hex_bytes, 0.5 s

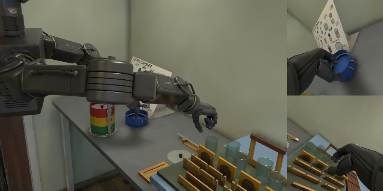R 208 479 900, 19 98 9, 87 -21 44, 19, tips 13 24 105, 20 55 106, 6 55 106, -8 33 56, -18 33 50. L -24 736 1522, 3 97 24, -10 24 -97, 28, tips 12 -19 104, 18 -60 105, 3 -60 105, -11 -60 102, -23 -61 92. Base. Camera 820, 1 38 93, 100 -2 0

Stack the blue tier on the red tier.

800800800800800800C618008008008008008008008008008008008008008008008108709A6800800800A65800800800800800800800800800800800800800800800800800800
